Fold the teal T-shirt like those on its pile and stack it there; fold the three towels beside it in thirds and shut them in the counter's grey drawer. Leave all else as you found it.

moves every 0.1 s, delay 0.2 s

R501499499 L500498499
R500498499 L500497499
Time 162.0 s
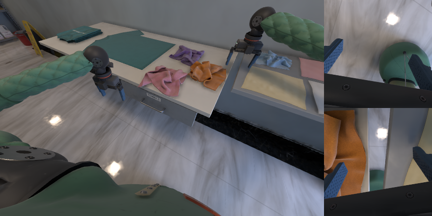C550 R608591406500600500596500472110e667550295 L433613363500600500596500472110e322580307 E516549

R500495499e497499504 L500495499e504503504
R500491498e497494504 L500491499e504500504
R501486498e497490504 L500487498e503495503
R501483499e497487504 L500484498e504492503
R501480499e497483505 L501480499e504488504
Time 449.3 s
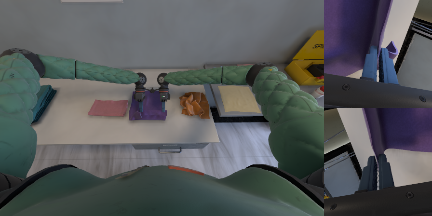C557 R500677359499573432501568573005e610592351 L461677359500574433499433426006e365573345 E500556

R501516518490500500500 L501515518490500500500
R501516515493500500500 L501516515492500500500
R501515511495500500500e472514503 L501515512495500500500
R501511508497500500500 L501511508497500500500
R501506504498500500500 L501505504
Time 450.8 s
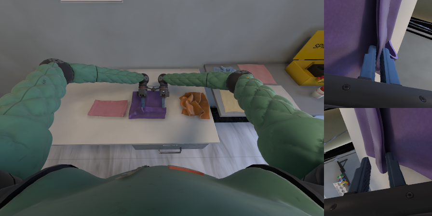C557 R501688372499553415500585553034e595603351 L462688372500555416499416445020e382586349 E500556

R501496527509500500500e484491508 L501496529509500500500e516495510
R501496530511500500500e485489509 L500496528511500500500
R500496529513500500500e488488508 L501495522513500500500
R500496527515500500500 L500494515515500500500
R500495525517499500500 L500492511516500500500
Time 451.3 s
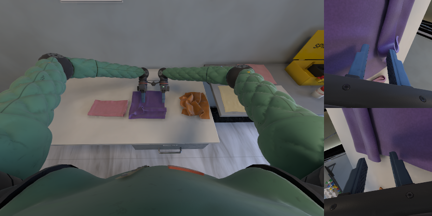C557 R501686385499566425501575566038e593597354 L462686385500567425500425433031e383582352 E500556

R500495523518499500503 L498492508517500500500
R499496522517500500500 L498491508517500500500
R498497522517500500500 L497492507517500500500e491486498
R498496522517500500500 L497491507517500500500e491485498
R497496520517500500500 L496490506516500500500e489486496
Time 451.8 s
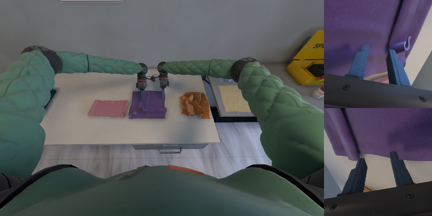C557 R500685398500585447500553585041e595589356 L461683391500585447499447415031e376573350 E500556

R497497517517500500500 L494490504516500500500e488488495
R496496514517500500500 L495489503516500500500
R497496512517500500500 L494488503516500500500
R497497509515500500500e497493503 L495489502515500500500
R497497507514500500500 L495489501513500500500
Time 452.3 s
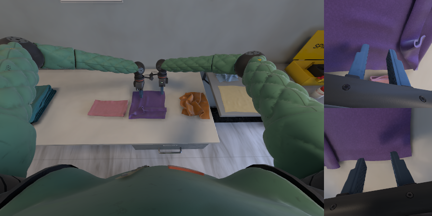C557 R498684407500596474500526596041e597583358 L458679394500597474499474403031e367563347 E500556

R497498504511500500500 L496491500511500500500
R498499503510500500500 L495492500510500500500
R498498502508500500500 L497493500508500500500
R498497500507500500500 L498493499506500500500
R499497499505500500500 L499495499504500500500
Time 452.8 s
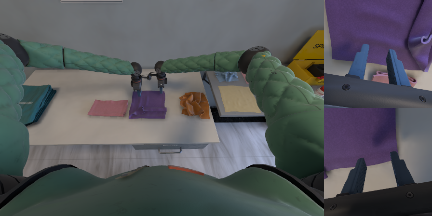C557 R496683411500600495500505600041e599578358 L455675395500600495499495400031e360558342 E500556

hold
R501499498
hold
hold
hold
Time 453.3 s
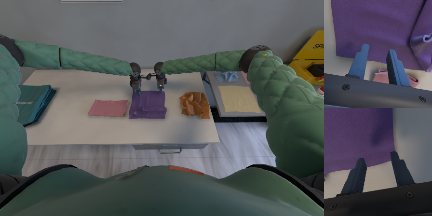C557 R496683411500600501500499600041e600577358 L455673395500600499499499400031e358557341 E500556

L501498498
R501498498
L501497498
L501498498e507501505
R501498499
hold
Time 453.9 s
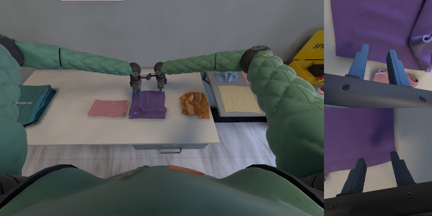C557 R496683411500600500500500600041e600577358 L455673395500600499499499400031e358557341 E500556

R501498498500500500497
R501498493500500500497 L502498495
R501499487 L504498491
R502499480e501502499 L507498485
R502499473500500501497e505500498 L509499482
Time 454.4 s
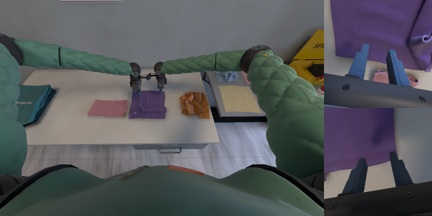C557 R496682410500600500500500600038e601577358 L455673394500600499499499400031e358555341 E500556

R502498469e507502497 L510500479
R502499466 L511500476500500500497
R501498465 L512500476
R502499464500500500495 L512501475500500500495
R502499465 L511502475
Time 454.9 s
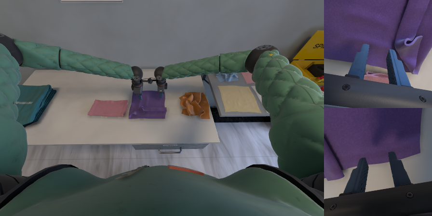C557 R496683397500600501500499600035e606576357 L459673385500600499499499400031e358556341 E500556

R502499464499500500497e503503498 L511502475e508505505
R501499463 L512503475
R502499465500500500496 L511503477500500501495
R502499464 L510506475
R502498465500500500493 L510507476501499500495
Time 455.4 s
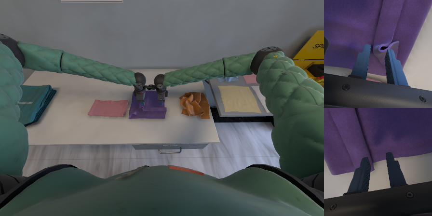C557 R497683379500600500500500600027e610577355 L465675374500600500499500400026e359558342 E500556

R502499465e502504498 L511513475
R502501469 L509518479500500500500
R501509481 L505525487
R501519494 L500529496e510519504
R500521508 L493525505e506513502
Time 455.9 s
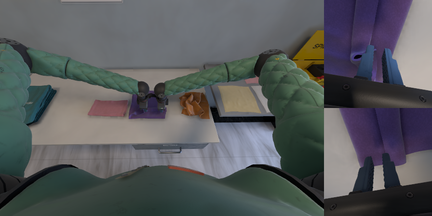C557 R497683362500600501501499600016e613578353 L469681362500600500500500400016e362564344 E500556

R500516515499500500497 L487515513
R501508520 L481507517
R501502522 L477501520
R501498525e492497504 L475498522
R501498525 L475498522
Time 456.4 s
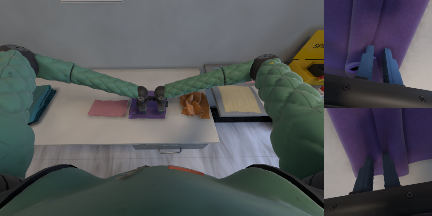C557 R497691366500600499500501600013e611583353 L465692365500600500500500400016e362568343 E500556

R501499526 L475499523
R501499526 L475498525
R501498526 L476498523501500500497e495495497
R501498526 L475498523
R501499526 L476498522
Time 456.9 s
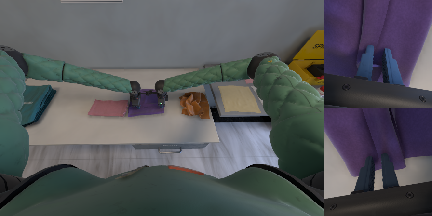C557 R497692379500600499501501600013e609582354 L452692378500600500500500400016e355566338 E500556

R501497526e489500504 L476496522
R502487522501500500500 L480487518
R501477518501500500508 L486477513500500500509
R501475519 L493474515
R501479522500500500515 L499478520500500501516
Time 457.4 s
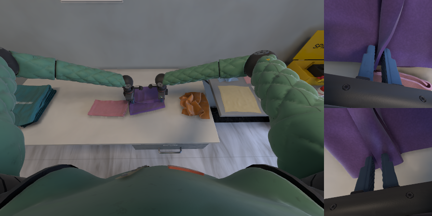C557 R498690392500600499500501600013e606580356 L440690389500600500500500400013e351562335 E500556

R500485525 L506485527e518499515
R499490525500500500505 L510490530500500500504e522501518
R499494522 L512494529e524502519
R499497517 L512496525e521506516
R500496511e488501504 L511496518
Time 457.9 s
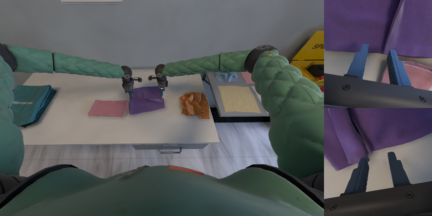C557 R497681405500600500500500600033e604576358 L439682401500600500500500400033e353558337 E500556

R500497507 L508497512
R500497503 L506497505
R501499500500500500503 L503499500500500500503
R501498500500500500503
R501498499500500500503 L500498500
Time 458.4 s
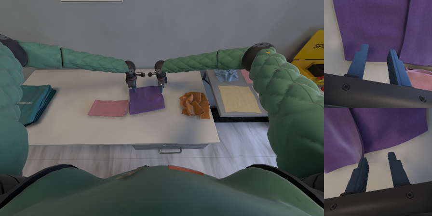C557 R497680410500600500500500600033e601574358 L444680409500600500500500400033e359558341 E500556

hold
R501499499
hold
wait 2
R500499502 L503498494
R498499506501499500500 L505498489501499501497
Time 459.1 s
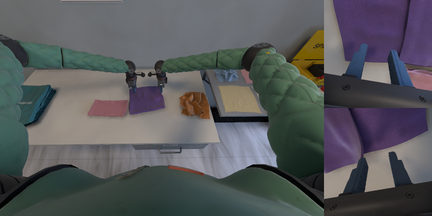C557 R497680411500600499500501600036e601574358 L444680410500600500500500400036e359558341 E500556

R496499511 L508498483
R495499514500498501500 L511497478500499500500
R495500516500498501500 L514498475500498500500
R495501518500497500500 L517498473500498500495e506503504
R494501518501497500500 L521498473500498500500e510502507
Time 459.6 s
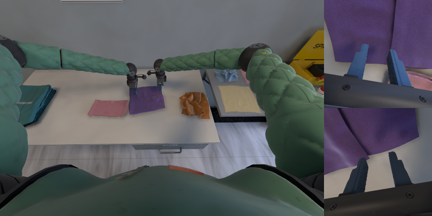C557 R495680416499600500498500600036e598575359 L447680403500600500501500400033e358558341 E500556

R494502517501497500500 L523498475500497500497
R495504514501497500500 L525499479
R494504512500497500500 L528499482500497500496
R495504510500497500500 L530500486500497500500
R496504508501497500500 L530502489500497500497
